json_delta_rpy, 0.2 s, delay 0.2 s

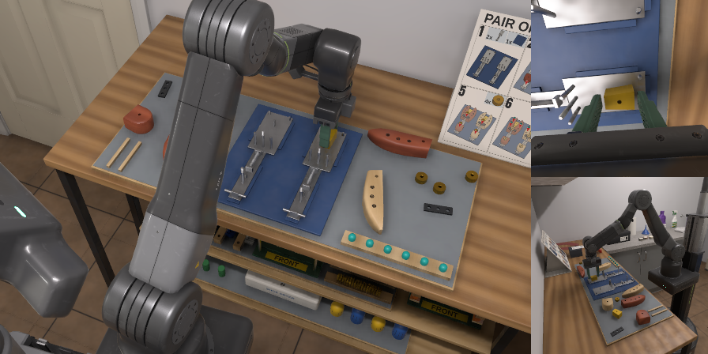R 602 -169 54, 0 0 -100, 99 -11 0, 49. Base. Camera -282 -285 993, 60 18 -78, 28 -96 0

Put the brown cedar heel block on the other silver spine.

{"arm": {"position": {"x": -4.5, "y": 42.9, "z": 15.3}, "rotation": {"roll": 0.0, "pitch": 0.0, "yaw": -0.9}, "grip": 0.67}}
